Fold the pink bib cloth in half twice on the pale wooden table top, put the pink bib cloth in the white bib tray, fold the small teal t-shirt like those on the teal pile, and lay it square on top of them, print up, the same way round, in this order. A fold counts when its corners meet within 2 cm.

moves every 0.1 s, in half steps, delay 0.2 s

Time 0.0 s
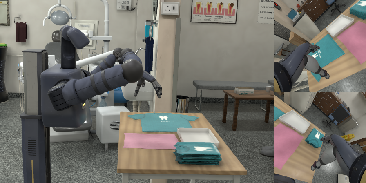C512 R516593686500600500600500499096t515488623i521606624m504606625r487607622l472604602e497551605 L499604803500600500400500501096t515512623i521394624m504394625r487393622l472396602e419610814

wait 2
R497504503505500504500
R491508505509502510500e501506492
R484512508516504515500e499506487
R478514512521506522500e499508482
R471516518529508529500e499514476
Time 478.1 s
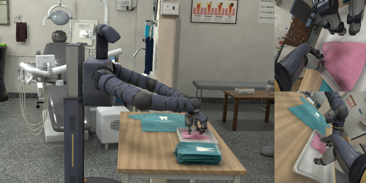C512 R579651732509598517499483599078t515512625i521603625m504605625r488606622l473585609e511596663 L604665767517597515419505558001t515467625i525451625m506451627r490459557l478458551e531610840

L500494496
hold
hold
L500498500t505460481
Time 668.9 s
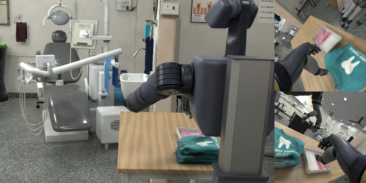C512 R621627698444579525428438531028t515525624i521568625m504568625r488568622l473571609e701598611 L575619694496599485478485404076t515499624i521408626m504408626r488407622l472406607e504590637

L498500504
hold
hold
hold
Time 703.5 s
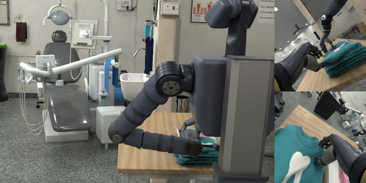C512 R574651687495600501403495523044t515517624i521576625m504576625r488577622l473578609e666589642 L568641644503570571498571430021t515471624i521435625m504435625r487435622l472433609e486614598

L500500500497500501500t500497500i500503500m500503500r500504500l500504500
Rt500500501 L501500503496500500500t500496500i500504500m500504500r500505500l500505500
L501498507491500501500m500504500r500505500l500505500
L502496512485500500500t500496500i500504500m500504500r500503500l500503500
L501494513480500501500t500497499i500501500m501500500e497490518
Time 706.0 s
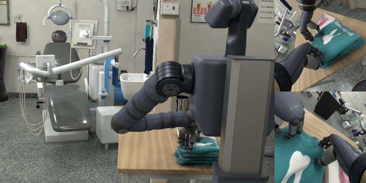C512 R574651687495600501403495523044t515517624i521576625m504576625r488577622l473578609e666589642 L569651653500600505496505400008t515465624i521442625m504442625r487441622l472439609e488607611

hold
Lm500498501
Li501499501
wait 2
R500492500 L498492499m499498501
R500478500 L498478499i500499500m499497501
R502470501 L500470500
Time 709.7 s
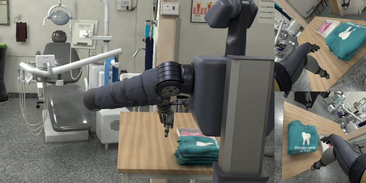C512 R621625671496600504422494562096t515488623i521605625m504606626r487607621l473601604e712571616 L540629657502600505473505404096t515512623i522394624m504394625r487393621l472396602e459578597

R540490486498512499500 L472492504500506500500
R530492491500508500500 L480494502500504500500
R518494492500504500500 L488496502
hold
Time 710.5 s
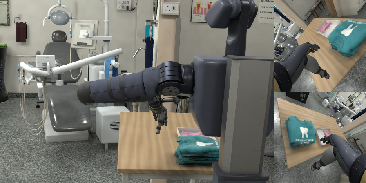C512 R631622667496600504428495569096t515488623i521605625m504606626r487607621l473601604e718567606 L534627658502600505468505405096t515512623i522394624m504394625r487393621l472396602e455572591

hold
hold
hold
hold
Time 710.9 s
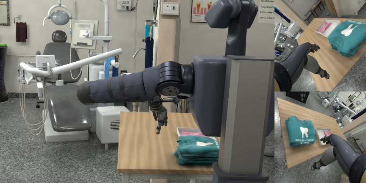C512 R631622667496600504428495569096t515488623i521605625m504606626r487607621l473601604e718567606 L534627658502600505468505405096t515512623i522394624m504394625r487393621l472396602e455572591

hold
hold
hold
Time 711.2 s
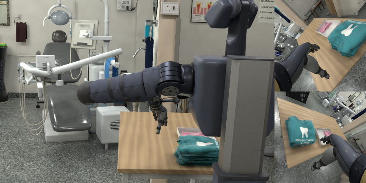C512 R631622667496600504428495569096t515488623i521605625m504606626r487607621l473602604e718567606 L534627658502600505468505405096t515512623i522394624m504394625r487393621l472396602e455572591

hold
hold
hold
hold
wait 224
done
